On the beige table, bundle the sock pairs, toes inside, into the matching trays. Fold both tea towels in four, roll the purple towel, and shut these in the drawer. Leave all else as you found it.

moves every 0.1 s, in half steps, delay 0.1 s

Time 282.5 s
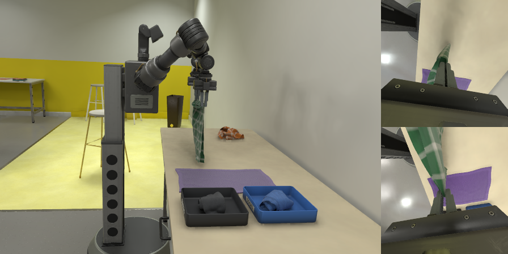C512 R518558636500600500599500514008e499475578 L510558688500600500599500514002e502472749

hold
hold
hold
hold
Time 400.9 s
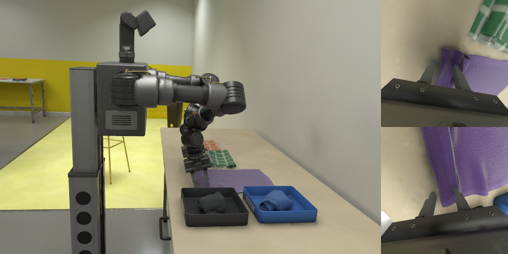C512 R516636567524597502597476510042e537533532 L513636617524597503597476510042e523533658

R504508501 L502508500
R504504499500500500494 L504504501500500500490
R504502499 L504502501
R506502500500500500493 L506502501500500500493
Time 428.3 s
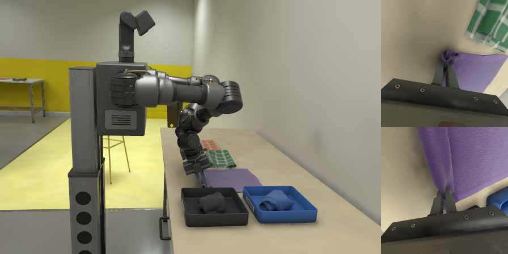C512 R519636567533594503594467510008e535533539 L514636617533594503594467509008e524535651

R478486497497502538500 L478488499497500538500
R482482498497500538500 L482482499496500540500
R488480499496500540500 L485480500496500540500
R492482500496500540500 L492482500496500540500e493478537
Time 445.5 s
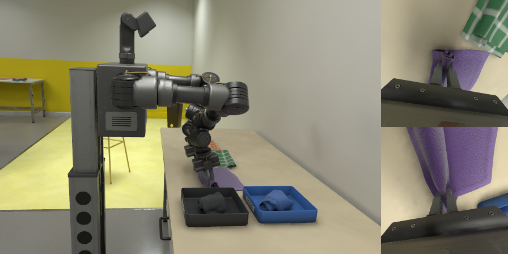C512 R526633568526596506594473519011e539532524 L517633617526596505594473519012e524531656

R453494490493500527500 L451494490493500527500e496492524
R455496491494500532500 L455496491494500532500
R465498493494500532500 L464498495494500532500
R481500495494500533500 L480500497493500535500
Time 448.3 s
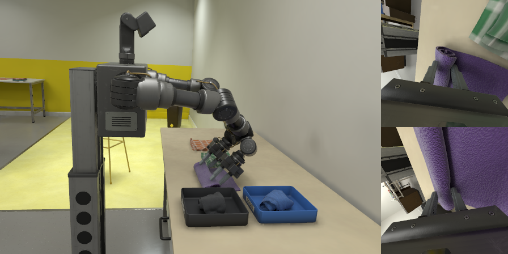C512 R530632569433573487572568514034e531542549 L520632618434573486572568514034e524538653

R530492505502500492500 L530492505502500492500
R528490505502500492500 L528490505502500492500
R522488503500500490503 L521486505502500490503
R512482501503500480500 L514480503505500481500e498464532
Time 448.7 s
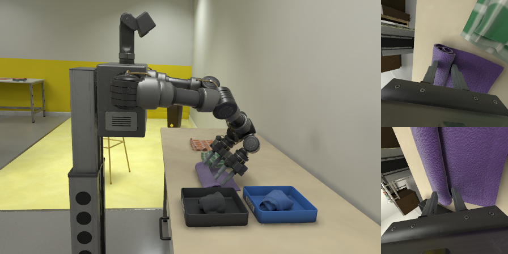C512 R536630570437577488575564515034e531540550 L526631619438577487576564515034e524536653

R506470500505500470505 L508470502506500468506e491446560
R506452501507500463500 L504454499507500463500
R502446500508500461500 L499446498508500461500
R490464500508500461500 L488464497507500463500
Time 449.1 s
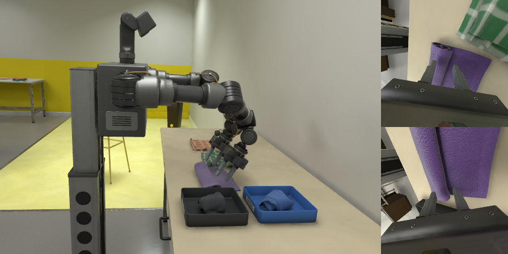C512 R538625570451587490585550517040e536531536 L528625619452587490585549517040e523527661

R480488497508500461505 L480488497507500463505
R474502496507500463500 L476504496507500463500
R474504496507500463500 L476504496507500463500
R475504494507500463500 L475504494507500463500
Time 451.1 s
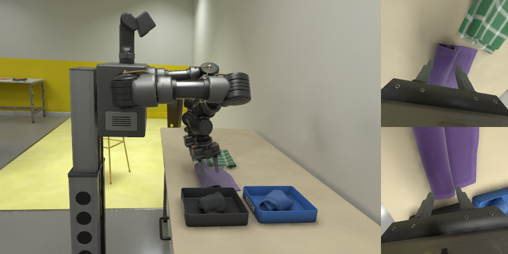C512 R525621568523597505595476519053e539524522 L515621617524597505595476520053e523519656

L504506532486504505500
L505510545482504508500
L505510547480504507500
L505508545480502507500
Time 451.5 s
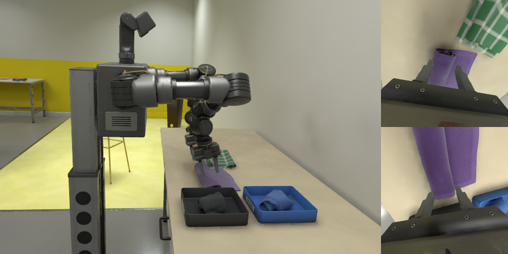C512 R526621568523597505595476519053e539524522 L516623623520598496596481519053e520521671

L507506539482502506500
L504504524489502503500
hold
hold
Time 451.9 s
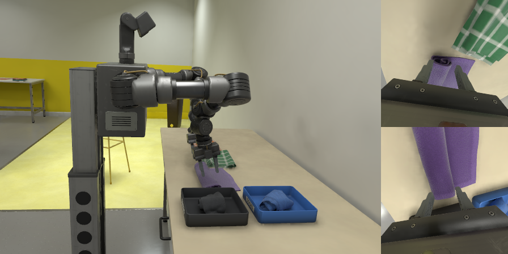C512 R525621568523597505595476519053e539524522 L517624629517598486597486520053e510526692

L500500498
hold
R496502501500500498500 L496502483505500497500
R491508502501500496500 L491504452516498492500e564484378
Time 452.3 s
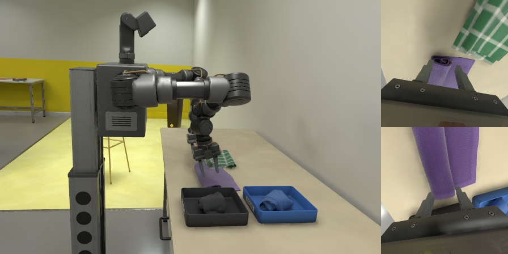C512 R526622568523597505595476519053e539524522 L517624629517598486597486520053e510526693

R488516499502500492500 L490506434526496486500e582480314
R489522495502502492500 L493506436530496481500
R489526495502502492500 L494510459525496482500
R491528502500500490500e494512540 L492520483514498485500
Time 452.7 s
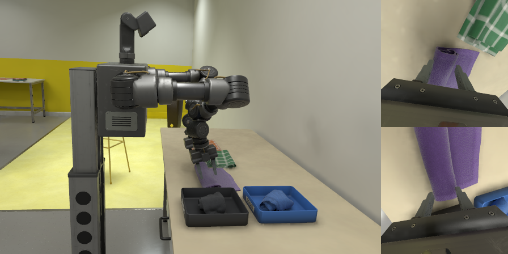C512 R524625568528596506594472518053e539526525 L516625618527596502595473518053e522523664

R493530504500500490500e493504544 L494528500505498489500
R497532505500500490500 L497534505500500490500
R500530500502500492500 L500532502502500492500
R501528496 L499530496
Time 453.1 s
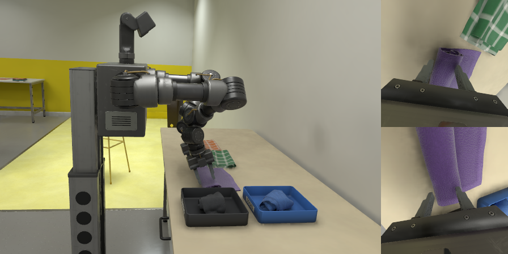C512 R522631569534594506592466518053e537529532 L515631618534594506592465518053e525528649

R501524494 L499524496
R499520498 L500520500
R500514502500500500495 L501514504500500500495
R503508503 L503508503
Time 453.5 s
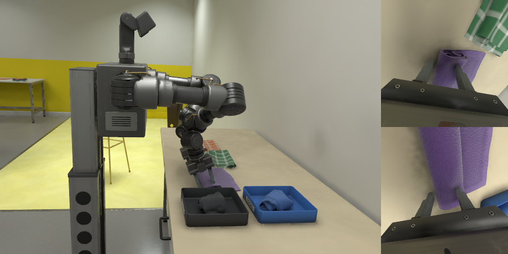C512 R522635568535593507592464518053e537534532 L515635617535593507592464518053e525534647

R506506501500500500489 L506504501500500500490
R508504500 L508504500
R506504501500500500492 L508504502500500500492
R508504502 L508504502
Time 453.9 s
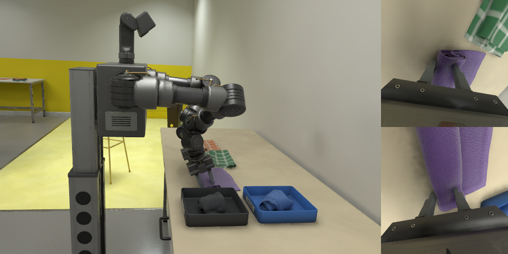C512 R524636568536593507591464518036e537535532 L516636617535593507592464518036e525534648

R506504501500500502494 L506504501500500502494
R508504502 L508504502
R508506502500500502490 L508506502500500502490
R510506502500500500490 L512506503500500500490
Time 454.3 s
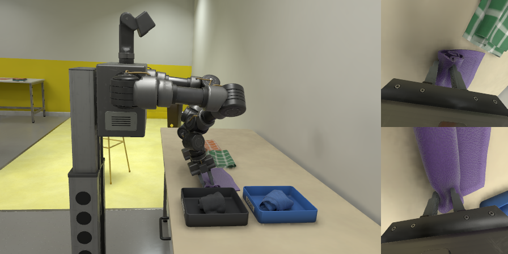C512 R525636568536593507591464518022e537535531 L517636617535593507592464517023e524534650

R510506500500500502490 L509508504500500500490
R508506500500500502490 L507506504500500500490
R496502499499500506494 L496502501499500506493
R481494495497500514494 L478494499499498514493
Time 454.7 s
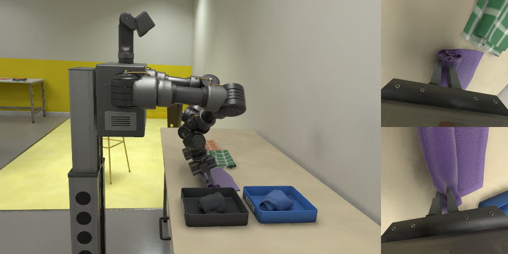C512 R526636569535593507592464518010e538535530 L518636618536593507591463517012e524534651

R468488494495500521495 L462488495497498522494
R461484492496500526495 L452484492496500526494
R455482491495500528500 L449484491495500528495
R451484490495500530500 L447484491495500530495
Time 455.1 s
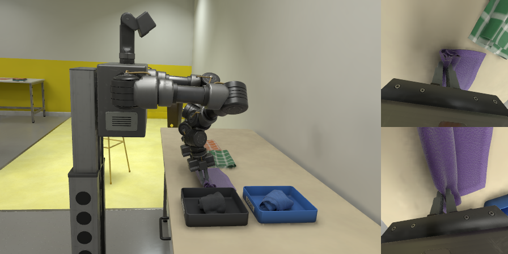C512 R520633567523597505595477519008e538532528 L511633616523597505595476518009e524532654

R453486490494500532500 L452488492494500532495e496486534
R459490492494500533500 L459490492494500533500
R473492493493500535500 L474494496493500535500
R492496498493502537500 L492496500493500537500
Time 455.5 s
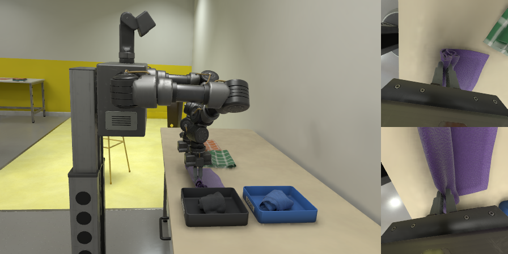C512 R511631566503600501598497519008e539530523 L502631615503600501598497519009e523529659

R514498501493500537500 L514496503493498537500
R532498506493500537500 L530498505493500537500
R539498508493500537500 L541498508493500537500
R541496508493500537500 L541498508493500535500
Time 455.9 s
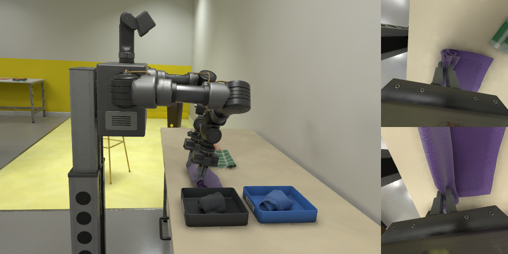C512 R515630566479598496596522519008e539530518 L505630615478598496596522518009e521529669

R538498505493500535500 L539498508493498535500
R534502504493500535500 L533502506493500535500
R528508505493500537500 L529508507495500538500
R526514504493500537500 L525514506495500536500
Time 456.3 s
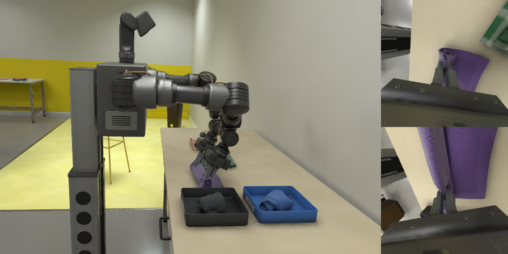C512 R522630568456589491588545517008e539532522 L513630617456589491588545516008e521531669

R526520504491500535500 L523518506495500536500
R524524502491500535500 L523522506493500535500
R519518505495500530500 L520518503495500530500
L512512501
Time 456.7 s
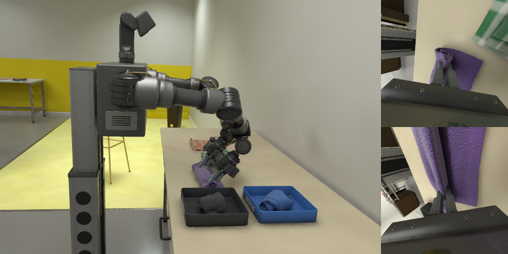C512 R526634568436576487574566514008e535539539 L517633618436576487574565514008e523537659

R506504501
hold
hold
hold
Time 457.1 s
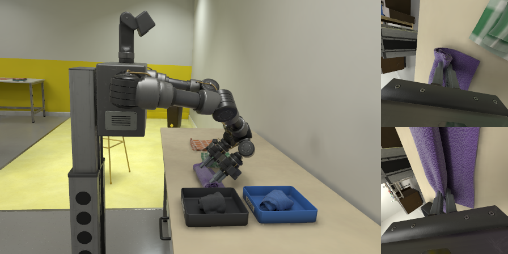C512 R528634569433573487572568514008e531543547 L518634618433573487572568514008e524540653

R502496499498500500520 L500494500500500500519
R502488499498500500526 L500488500500500500525
R504488499500500500500 L502488500
R506492500 L504494501
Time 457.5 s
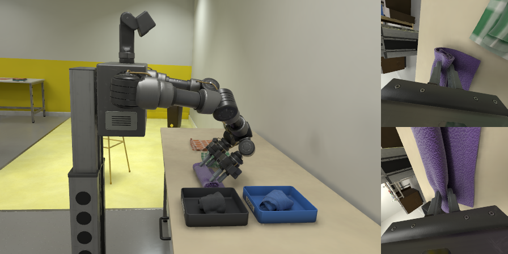C512 R528633569433573487572568514023e532542547 L519633618433573487572568513024e524539653

R512494501501500496500 L512494503501498496500
R520494503500500494500 L519494505502500492500
R530494505502500492500 L527494507502500492500
R533494506502500492500 L533492506502500492500
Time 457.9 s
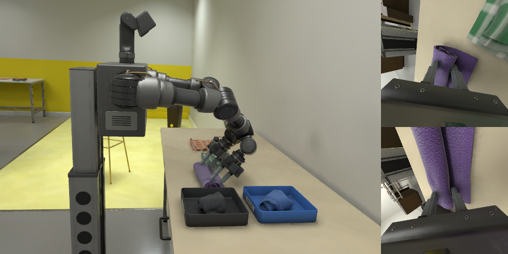C512 R531632569435575487573566514034e532540547 L521631619435575487574566514033e524537654

R532490506502500490500 L532490506502500492500
R522488503500500490503 L524486504503500488503
R514480501503500480500 L514480501505500481500e498464532
R508470500505500470503 L508468502506500468506e491446562
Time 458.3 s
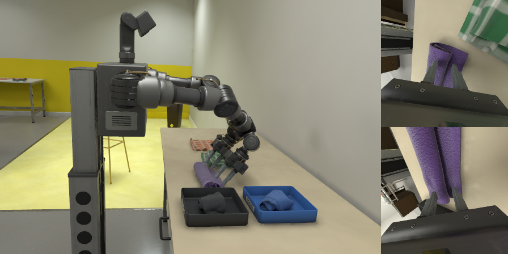C512 R536630571440579488578561515037e531538548 L527630620440579489578561515033e524535653

R504450501507500463500 L504452501507500463500
R500442500508500461503 L499444498506500460503
R490460500508500461500 L488462497507500463500
R482486498507500463500 L480486497507500463503
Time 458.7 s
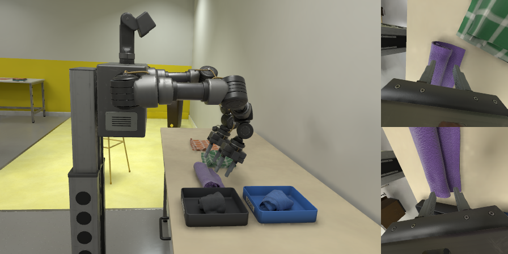C512 R537621571461592492590540517043e538527531 L527621619461592493590539517042e522523664

R476504496507500463500 L476504496507500465500
R477506494507500463505 L476506496507500465503
R475506494507500463500 L476506496507500463500
R474504496507500465503 L477502494505500462500
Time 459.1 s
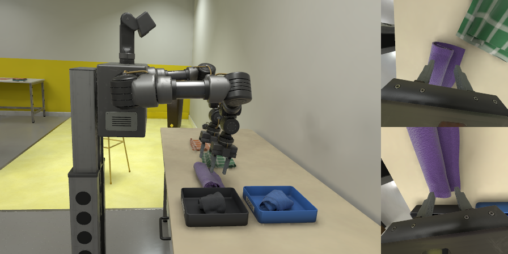C512 R533621570486599497597515519048e539523519 L523621619485599498597515519048e520520671

R474504496507500465500 L475502494505500462500e506490477
R476502496507500463503 L476502496507500463505
R477502494507500463500 L476502496509500463500
R479500495507500465500 L478502497507500465500
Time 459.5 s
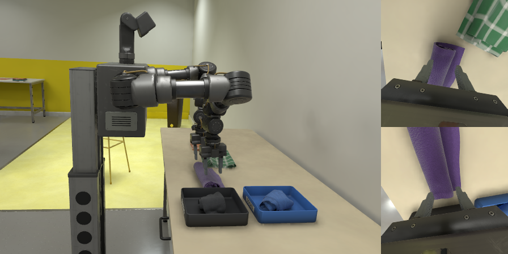C512 R528621569511599502598489518054e539522518 L518621618511599502598489519053e521518667

R484500498504498476500 L484500496504502476500
hold
hold
hold
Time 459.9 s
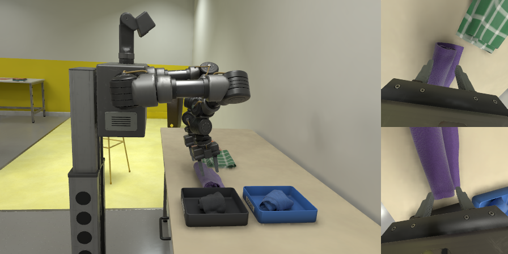C512 R525621569524597505595475519054e538522523 L516621617524597504595475518053e523518657

hold
hold
R490524498501500494500 L494524499501500494500
R484548496503500486500 L488548497503500486500
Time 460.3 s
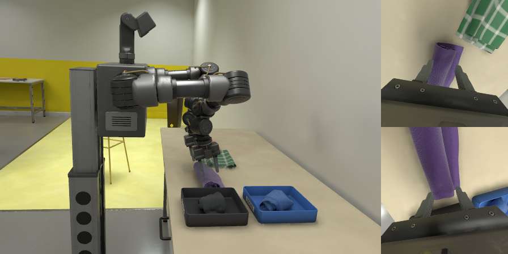C512 R526621568524597504595475519054e538522524 L516621617524597505595475518053e523518657

R482558498504500483500 L488558497502500482500
R490548498504500483500 L495548497502500482500
R494538499 L498536500
R498530500 L498530500
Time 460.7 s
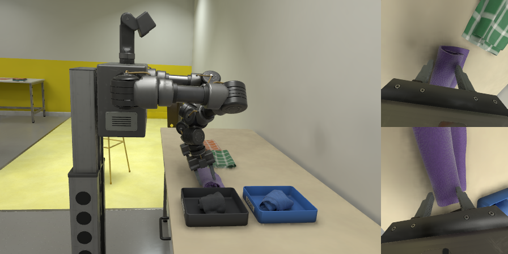C512 R523632568534594507592465518054e538532530 L514632617534594506592465517053e525529648

R500522500 L500522502
R502516500500500500494 L500516500500500500495
R502510500 L502510500
R504504499500500500491 L504504501500500500489
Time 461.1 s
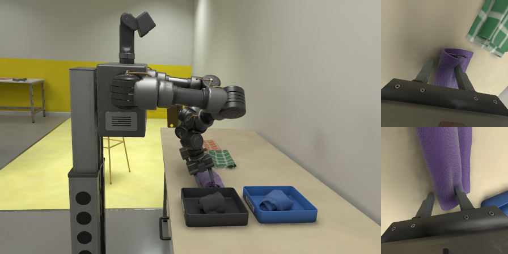C512 R523636568535593507592464518048e537537530 L514636617535593507592464518053e525534647

R506502500 L506502501
R508504502500502500491 L508502502500500500493
R508504502 L508504502
R506504501500500500495 L508504502500500500492
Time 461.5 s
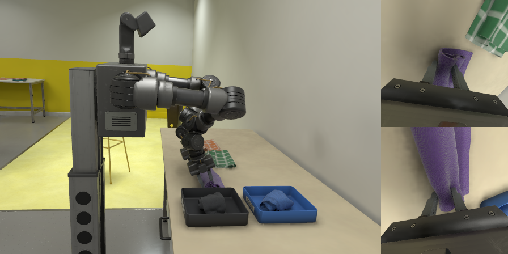C512 R524636568535593507592464517034e537537530 L515636617535593507592464517036e525535648

R508504500 L508504500
R508506500500500502490 L508504500500500500490e501496502
R510506500500500502490 L510504502500500500490
R510506500500500502490 L512506503500500502490
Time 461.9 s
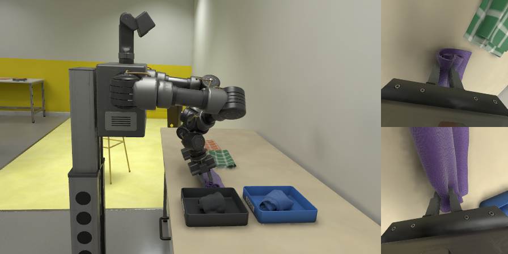C512 R525636568535593507592464517021e538537529 L516636617536593507591464517020e525534649

R510506500500500500490 L510508502500498502490
R506504500500500502492 L504508501500500502492
R490498498498500510492 L488500499500500508492
R477492494496500517492 L472494495498500518493
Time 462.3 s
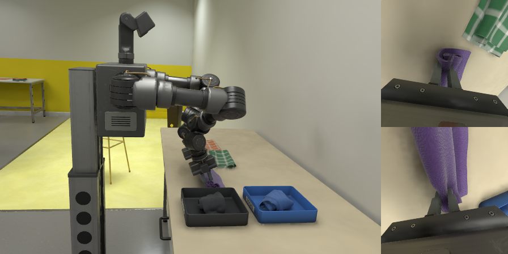C512 R526636569535594507592465518015e538537528 L517636617535593506592464517014e524533650

R465488493494500523492 L462488495496498524493
R461486492494500523493 L458486494496500524493
R454484493495500528500e504478483 L454486493496500526500
R453486490494500532500e504486476 L452488492494500532500
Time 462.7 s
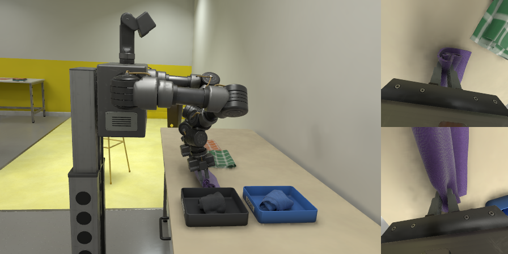C512 R519634567521598504596478518014e538534526 L510634616521598504596478518014e524531654

R459490492494500533500e504490474 L459490492494500533500
R468494494493500535500 L468492494493500535500
R486496497493500535500 L486494499493500535500
R504496501493500537500 L504496501493500537500
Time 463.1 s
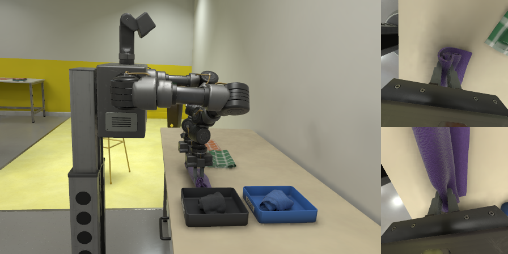C512 R512632566500600500598500519015e539532522 L503632615500600500598500519014e523530661

R522498503493500537500 L524498504493500537500
R535498507493500537500 L535498507493500537500e493496529
R542498506493500537500 L541498508493500537500
R541498508493500537500 L539498508493500537500
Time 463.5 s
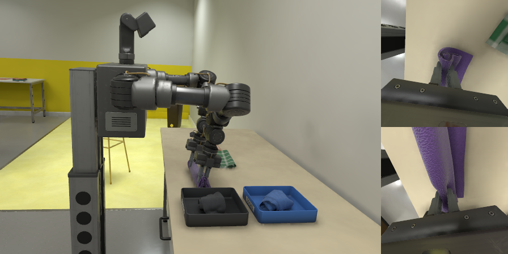C512 R517631567476597495595524518014e539532518 L508631616476597496595524518014e521529669

R535500507493500537500 L533500506493498537500
R532502506493500535500 L531502508493498537500
R526508504493500535500 L527508507493500535500
R526512502493500535500 L526512504493500535500
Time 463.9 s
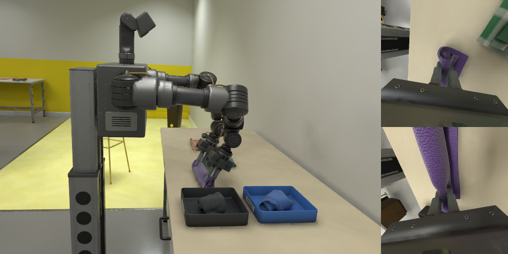C512 R524631568454588491587547517014e539534524 L514631617454588491587547517014e521531668

R522518501493500535500 L524518504495500536500
R524518504494500533500 L524518504496500534500
R517512506 L516512502497500522500
R509504504498500508500
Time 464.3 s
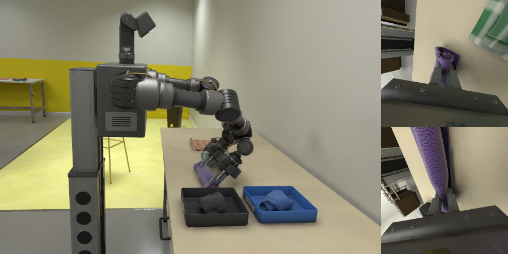C512 R528634569435575488574566514015e534541541 L519634618436576488574566514014e523537656

hold
hold
hold
R508504500500500498500 L509504504501500496500
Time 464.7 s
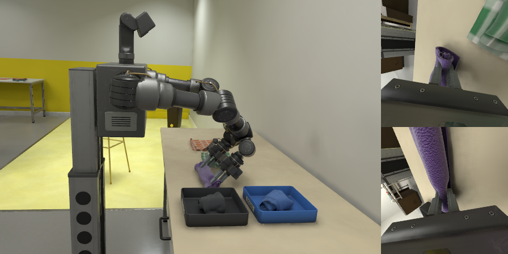C512 R529634569435575488573566514015e532543547 L520634618435575487573567514014e524539653

R518504502500500494500 L517504504502500492500
R522504503500500490500 L519504505502500490500
R518502502500500490513 L517502504502500490514
R513496499 L512496503
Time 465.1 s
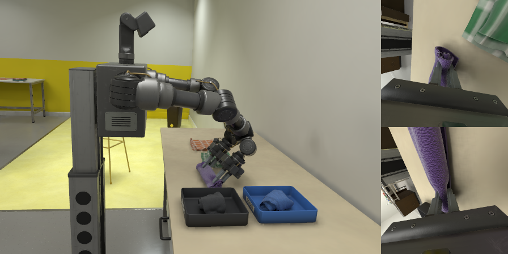C512 R532634570438577488576563515015e532543547 L522634619438577488576563514014e524538653

R509490498501500496523 L508490502501500496524
R504490499 L504488501
R504492501 L506492501
R512496503499500496500 L512494503501500494500
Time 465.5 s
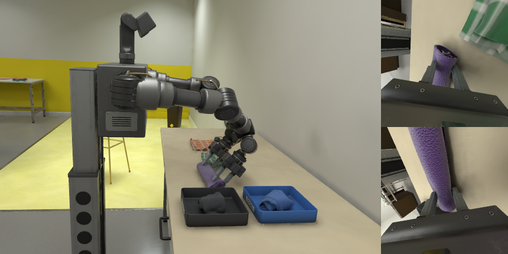C512 R534633570440579489577561515038e533540545 L524633619440579488578561515038e524536655

R521496505500500490500 L520496503502500490500
R530496505501500486500 L530496505503500486500
R534494504503500486500 L533494506503500486500
R532492504503500486500 L532490506503500486500
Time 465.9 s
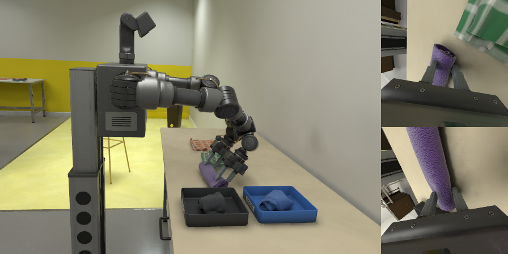C512 R538632571445583489581556515038e533539545 L528632620445583490581556516038e524534655

R526488504503500486503 L526486504501500486503
R514476503503500480500 L516476504503500480500
R506462501504500474504 L508462502504500474504
R502444500506500468500 L500446500505500470500
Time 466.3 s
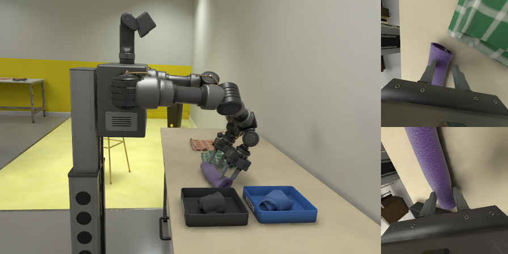C512 R542629572454588491587547517042e535535541 L533629621455589491587546517042e524530658

R500434500506500468500 L499436498506500468500
R498432500506500468500 L498432500506500468500
R496438499507500471500 L496438499505500470500
R496440501507500471500 L496440501505500470500
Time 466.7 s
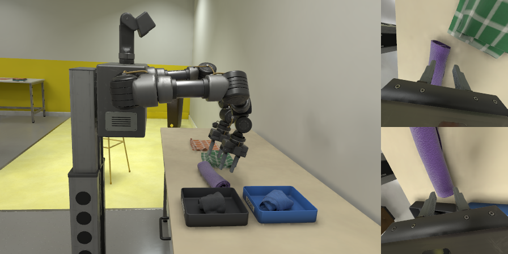C512 R542617572474597494595526518042e538522526 L533617621474597495595526518042e521519667

R494440499505500470503 L494442499505500470503
R492440498505500470500 L492440498505500470500
R488444497505500472500 L488442497505500472500e484444506
R492462498504500483500 L492462500504500483500
